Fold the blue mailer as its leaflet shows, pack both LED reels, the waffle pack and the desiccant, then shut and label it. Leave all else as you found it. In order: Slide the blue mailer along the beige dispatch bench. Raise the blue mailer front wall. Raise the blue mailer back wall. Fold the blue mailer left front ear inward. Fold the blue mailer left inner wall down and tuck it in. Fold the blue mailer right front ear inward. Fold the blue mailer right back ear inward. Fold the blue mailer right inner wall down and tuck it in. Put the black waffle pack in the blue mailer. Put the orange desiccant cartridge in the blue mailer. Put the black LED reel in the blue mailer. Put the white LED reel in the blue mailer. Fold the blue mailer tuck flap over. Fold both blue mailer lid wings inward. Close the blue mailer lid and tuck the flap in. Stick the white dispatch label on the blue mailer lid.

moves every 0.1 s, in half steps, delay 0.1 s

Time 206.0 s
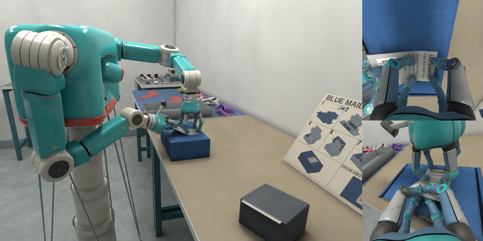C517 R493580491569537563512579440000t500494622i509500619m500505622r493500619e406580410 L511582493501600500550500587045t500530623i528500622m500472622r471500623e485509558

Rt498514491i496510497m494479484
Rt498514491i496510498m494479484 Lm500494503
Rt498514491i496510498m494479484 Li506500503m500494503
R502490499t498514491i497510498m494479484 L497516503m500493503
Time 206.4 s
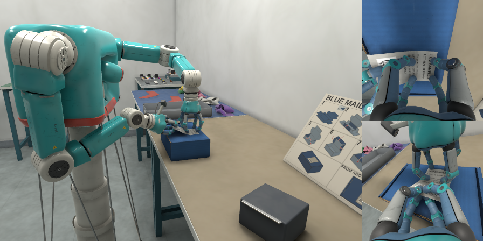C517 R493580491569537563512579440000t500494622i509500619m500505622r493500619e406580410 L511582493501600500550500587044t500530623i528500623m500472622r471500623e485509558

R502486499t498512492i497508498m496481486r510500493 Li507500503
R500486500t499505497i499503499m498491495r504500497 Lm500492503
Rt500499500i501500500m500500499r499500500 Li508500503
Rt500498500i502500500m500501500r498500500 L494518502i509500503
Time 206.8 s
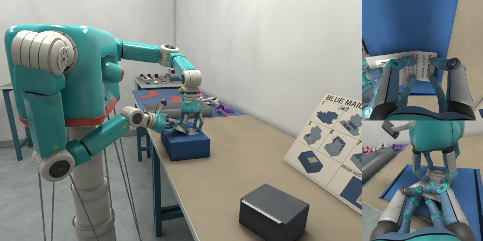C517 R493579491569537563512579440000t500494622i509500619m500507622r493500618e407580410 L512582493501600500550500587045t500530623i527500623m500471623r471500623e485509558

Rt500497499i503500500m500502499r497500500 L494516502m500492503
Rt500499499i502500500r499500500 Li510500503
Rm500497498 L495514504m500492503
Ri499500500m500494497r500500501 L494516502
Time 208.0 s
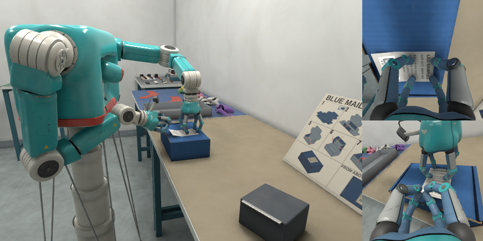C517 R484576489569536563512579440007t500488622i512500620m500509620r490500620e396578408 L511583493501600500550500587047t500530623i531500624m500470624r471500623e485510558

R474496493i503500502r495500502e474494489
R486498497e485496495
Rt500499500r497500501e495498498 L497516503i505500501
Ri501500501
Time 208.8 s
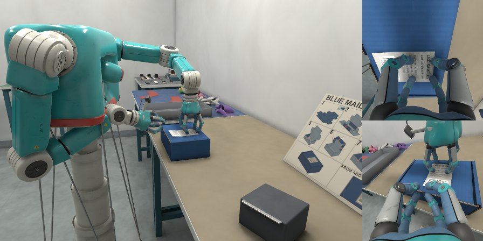C517 R479576487569536563512579440018t500484623i516500623m500515623r484500623e392577406 L511583493502600500550499587047t500530623i531500623m500469623r471500623e485509558

Li503500501r498500501
R503500501
Lm500495501
R502498499 Li502500501
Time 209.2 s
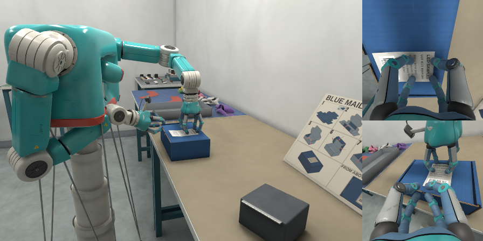C517 R479576488569537563512579440018t500484623i516500623m500515623r484500623e393577406 L511583493502600500550499587047t500530623i531500623m500469623r471500623e485509558

hold
R503494490501500497500t500493500i507500500m500508500r493500500 L497510503r497500502
R510488470504500488500t500485500i516500500m500516500r484500500 L497494503i501500501
R515478445505500479500t500484500i517500500m500517500r483500500 L492484501
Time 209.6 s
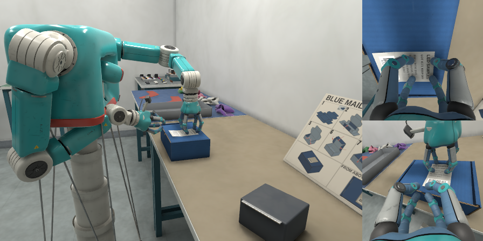C517 R479575486569535563514580441024t500481623i518500623m500518623r482500623e393577403 L511583493502600500550499586048t500530624i532500624m500468624r470500623e485509558

R519470422506500472500 L482482498i499500500m500501500
R521466410509500469500 L473488496502500499500t500500499i498500499m500504499r501500499
R522464408510500466500 L470500495m500505499r502500499
R520466415508500467500i501500500r499500500 L474510495i498500499
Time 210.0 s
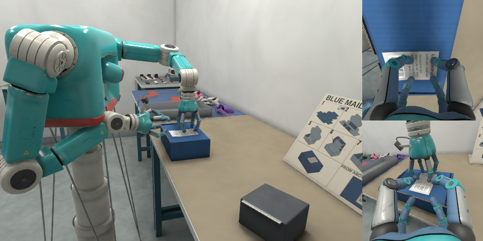C517 R484568469574516565531578445052t500467623i533500623m500533623r467500623e394576383 L507580493502600501550498586049t500530623i531500624m500467624r469500624e485508559

R518474431507502474500 L484522498r501500499
R512482454506502483500 L496524500
R505490479
L497514503
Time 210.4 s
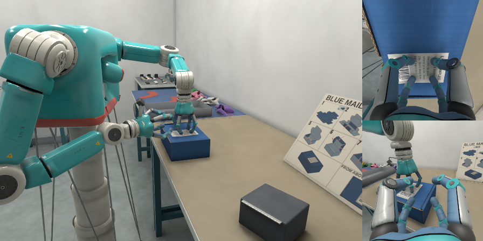C517 R487563456576500565544574449053t500467623i533500623m500533623r467500623e394573373 L505583492502600501550498586046t500530623i530500623m500470623r470500622e485510559

hold
L497508503r499500501
L498492501t500496499i494500499m500506499r505500499
L494480500t500492498i488500497m500512497r511500497
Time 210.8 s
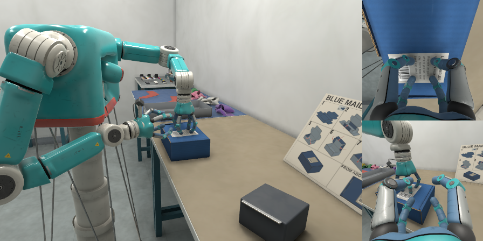C517 R487563456576500565543574449053t500467623i533500623m500533623r467500623e394574374 L505583492502600501550498586046t500530623i530500623m500470623r470500622e485510559

L483478496t500500501i501500500m500499500r500500501
R497498499499500498500 L471488492t500503501i504500501m500496501
L467500492
R500498500 L472512494
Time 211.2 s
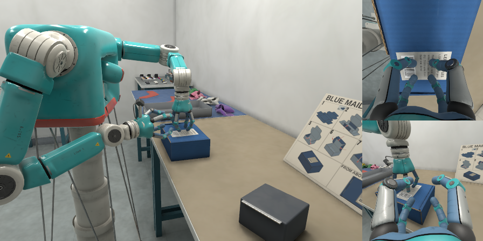C517 R487563456576499565544574449053t500467623i533500623m500533623r467500623e393574374 L500580491502600501550498586042t500528623i528500623m500473622r472500623e485509559

L484522498
L496524500
Lr499500500
L498512501
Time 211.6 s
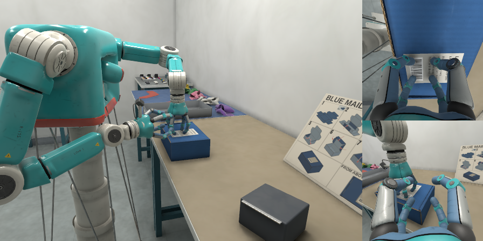C517 R487563456576499565544574449053t500467623i533500623m500533623r467500623e394574374 L498583491502600501550498586045t500530623i530500623m500471623r472500622e485511559

Lm500499501r497500501
L498502501m500498501
L498480501
L499448503t500507500i507500500m500490501r489500501e503464503
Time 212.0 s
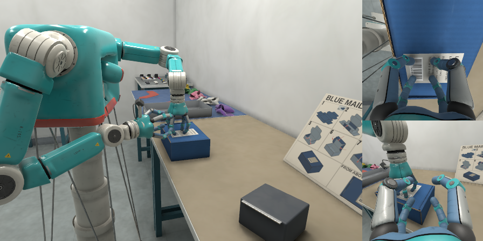C517 R488563456576500565544574449053t500467623i533500623m500533623r467500623e394574374 L498582491502600501550498586046t500530623i530500623m500470623r470500623e485510559

L498416507t500510500i510500500m500489500r489500500
L491410521t500506500i506500500m500494500r494500500
L480432553t500510500i511500500m500490500r490500500
L474454581t500515500i516500500m500485500r485500500
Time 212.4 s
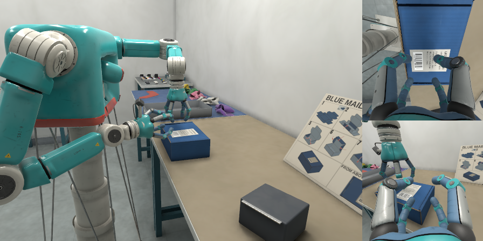C517 R488563456576499565544574449053t500467623i533500623m500533623r467500623e394574374 L496566496502600501550498586064t500538623i538500623m500461624r461500623e483499566

L468468594
L467474597
L466478595
L467478597
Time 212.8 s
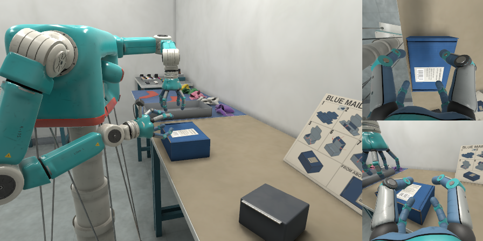C517 R488563456576499565544574449053t500467623i533500623m500533623r467500623e394574374 L489560517502600501550498586091t500552623i552500623m500448624r448500623e472494586

L467478597499500503500t500501500
L470478589e422470569
L476482570
L483486545
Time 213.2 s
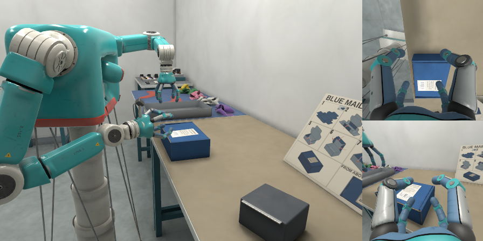C517 R487563456576499565544574449053t500467623i533500623m500533623r467500623e394573374 L483556535502600501550499586092t500553623i553500623m500447624r447500623e456488601

L491494521
hold
L500498500
hold
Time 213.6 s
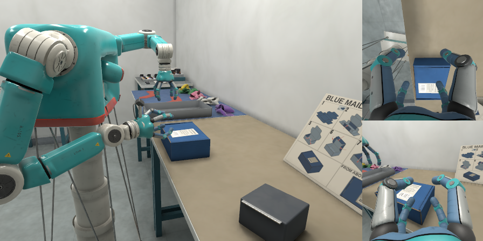C517 R488563456576500565544574449053t500467623i533500623m500533623r467500623e394573374 L482556538501600501550499586092t500553623i553500623m500447624r447500623e453488603

hold
hold
R497498499 L502498499
hold
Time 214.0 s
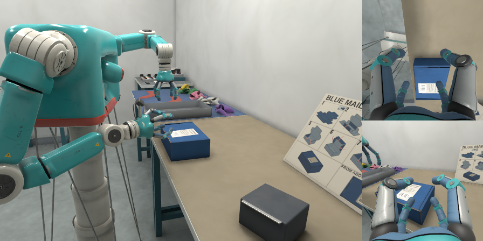C517 R488563456576500565544574449053t500467623i533500623m500533623r467500623e394573374 L482556538501600501550499586092t500553623i553500623m500447624r447500623e453488603

hold
L500498500
hold
hold
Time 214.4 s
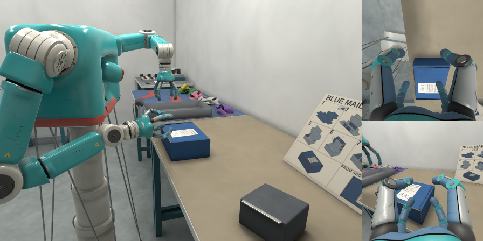C517 R487563456576499565544574449053t500467623i533500623m500533623r467500623e393573374 L482556538501600501550499586092t500553623i553500623m500447624r447500623e453488602

hold
hold
hold
hold
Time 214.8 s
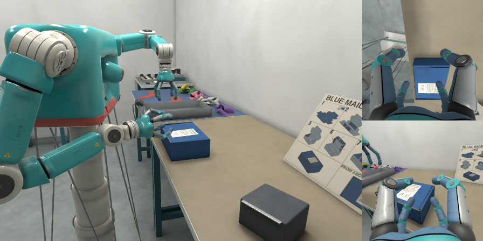C517 R487563456576500565544574449053t500467623i533500623m500533623r467500623e393573374 L482556538501600501550499586092t500553623i553500623m500447624r447500623e453488602

hold
hold
hold
hold
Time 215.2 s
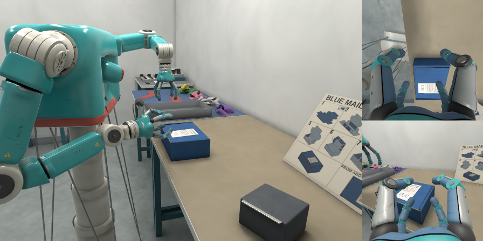C517 R487563456576500565544574449053t500467623i533500623m500533623r467500623e393573374 L482556538501600501550499586092t500553623i553500623m500447624r447500623e453488602

hold
hold
hold
hold
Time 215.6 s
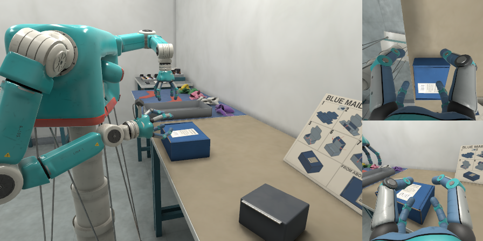C517 R487563456576500565544574449053t500467623i533500623m500533623r467500623e393573374 L482556538501600501550499586092t500553623i553500623m500447624r447500623e453488602

done
